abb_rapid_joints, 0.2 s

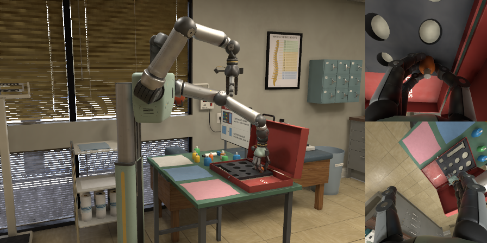R joints 149 11 -120 95 -70 56 78, 482 -51 533, 0 0 -100, 0 100 0, 126, tips 0 -75 145, 23 74 147, 0 74 147, -23 74 147. L joints 81 6 -128 38 -57 23 -16, 671 179 47, 0 1 -100, 85 53 1, 26, tips 0 24 145, 23 -10 146, 0 -19 146, -23 -4 145. Torso joints 837. Base. Camera 503 -1680 631, -17 97 -15, 99 17 0
T_ROB_R: MoveAbsJ [148.6,10.8,-120.5,94.5,-70.2,55.6,77.7], vmax, fine, tool0;
T_ROB_R: g_MoveTo 126.1;
T_ROB_R: Set_thumb [0.0,-75.3,145.1];
T_ROB_R: Set_index [23.0,73.6,146.7];
T_ROB_R: Set_middle [0.0,73.6,146.7];
T_ROB_R: Set_ring [-23.0,73.6,146.7];
T_ROB_L: MoveAbsJ [81.4,5.7,-127.9,37.7,-57.3,22.8,-15.8], vmax, fine, tool0;
T_ROB_L: g_MoveTo 25.7;
T_ROB_L: Set_thumb [0.0,24.0,144.8];
T_ROB_L: Set_index [23.0,-9.7,146.4];
T_ROB_L: Set_middle [0.0,-19.5,146.2];
T_ROB_L: Set_ring [-23.0,-4.1,145.0];
Set_torso [836.9];
Set_base [0.0,0.0,0.0];

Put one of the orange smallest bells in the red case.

T_ROB_R: MoveAbsJ [148.6,10.7,-120.6,94.3,-70.2,55.7,77.5], vmax, fine, tool0;
T_ROB_L: MoveAbsJ [80.9,5.3,-128.2,37.0,-57.0,23.2,-16.0], vmax, fine, tool0;
T_ROB_L: g_MoveTo 10.7;
T_ROB_L: Set_thumb [0.0,21.9,144.8];
T_ROB_L: Set_index [23.0,-7.6,146.4];
T_ROB_L: Set_middle [0.0,-17.5,146.2];
T_ROB_L: Set_ring [-23.0,-3.4,144.9];
Set_base [-0.2,0.0,0.0];
